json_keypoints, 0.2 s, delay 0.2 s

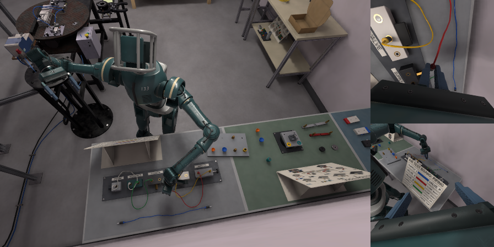R 331 -261 1361, 35 74 -58, 93 -19 32, 110. L 534 364 983, 23 -2 -97, 97 9 22, 12. Base. Camera 665 489 2099, -46 -15 -88, -36 93 3
{"right": {"points": [288.6, -350.1, 1430.2, 270.3, -249.1, 1340.2, 390.9, -273.7, 1382.1]}, "left": {"points": [506.9, 367.1, 1099.6, 549.5, 365.6, 986.3, 518.3, 362.7, 979.2]}, "base": [0.0, 0.0, 0.000]}

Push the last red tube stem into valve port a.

{"right": {"points": [288.5, -350.2, 1430.2, 270.3, -249.2, 1340.2, 390.8, -273.8, 1382.1]}, "left": {"points": [451.7, 357.2, 1106.8, 487.2, 386.7, 995.6, 467.8, 390.9, 992.4]}, "base": [0.1, -0.1, 0.000]}
